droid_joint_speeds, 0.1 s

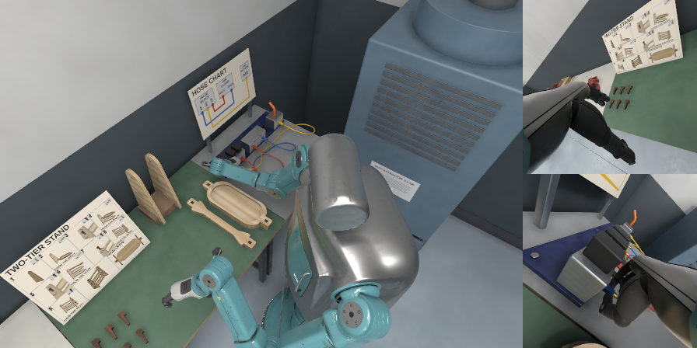R joints 14 19 28 71 -31 -97 100, 283 -607 31, -3 -9 -100, -69 -72 9, 3, tips 17 34 106, 18 59 108, 7 45 63. L joints 45 8 -41 113 11 -112 45, 469 62 286, 0 0 -100, -100 0 0, 96, tips 15 12 123, 21 -106 124, 4 -106 125. Torso joints 458. Base. Camera 294 417 1315, -9 -61 -79, -99 15 0

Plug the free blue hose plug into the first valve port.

[-0.01, 0.00, 0.00, 0.01, 0.00, 0.00, 0.00, 0.96, 0.005, -0.019, 0.004, 0.000, 0.000, 0.000, 0.000, 0.000, 0.000, 0.00, 0.00, 0.00, 0.01, 0.00, -0.01, 0.00, 0.00, 0.000, 0.000, 0.000, 0.000, 0.000, 0.000, 0.000, 0.000, 0.000, 0.000, 0.000, 0.000, 0.00]
